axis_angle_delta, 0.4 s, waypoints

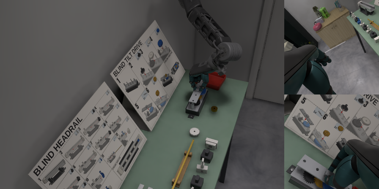R 469 -419 916, 0 0 -100, -17 -99 0, 2, tips 15 34 124, 16 58 125, 7 44 68, -10 40 60. L 457 -51 1116, 0 0 -100, -100 0 0, 96, tips 15 12 123, 21 -106 124, 4 -106 125, -13 -107 122. Camera 1472 -329 1796, -70 -24 -67, -25 96 -8

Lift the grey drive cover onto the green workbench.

right position: 2.1 2.2 1.5; rotation: 0.32 -0.60 0.73 0.2; gripper: 0.0; thumb: 0.1 0.9 -0.3; index: 0.2 -0.9 -0.3; middle: 0.0 0.0 -0.4; ring: 0.0 0.1 -0.3
left position: 0.0 0.0 0.0
